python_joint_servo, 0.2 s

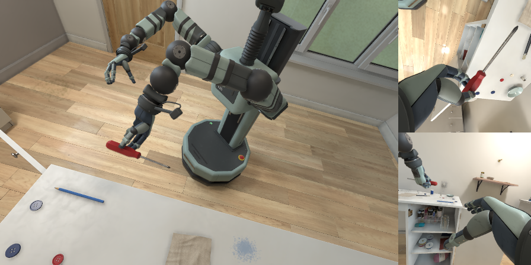R joints 144 60 26 105 -13 -19 -30, 550 -181 852, 11 79 -60, 88 20 43, 81, tips 13 -10 103, 18 89 104, 3 90 105, -11 90 102. L joints 131 8 65 58 75 -8 162, 669 159 914, 92 33 -22, 16 19 97, 16, tips 12 -24 104, 21 -53 105, 8 -54 105, -8 -36 47. Torso joints 432. Camera 716 444 1333, -46 -43 -78, -80 57 17
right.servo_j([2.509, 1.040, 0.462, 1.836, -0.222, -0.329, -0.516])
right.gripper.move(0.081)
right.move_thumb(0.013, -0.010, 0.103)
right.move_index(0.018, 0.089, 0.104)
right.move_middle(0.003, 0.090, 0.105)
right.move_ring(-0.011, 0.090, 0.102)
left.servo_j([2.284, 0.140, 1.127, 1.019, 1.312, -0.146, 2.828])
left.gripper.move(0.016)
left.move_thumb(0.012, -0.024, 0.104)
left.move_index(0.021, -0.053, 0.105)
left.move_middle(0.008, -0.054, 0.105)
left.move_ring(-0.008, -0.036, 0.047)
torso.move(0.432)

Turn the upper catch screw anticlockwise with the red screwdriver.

left.servo_j([2.285, 0.141, 1.127, 1.018, 1.312, -0.147, 2.823])
left.gripper.move(0.002)
left.move_thumb(0.016, -0.056, 0.089)
left.move_index(0.017, -0.037, 0.099)
left.move_middle(0.005, -0.037, 0.097)
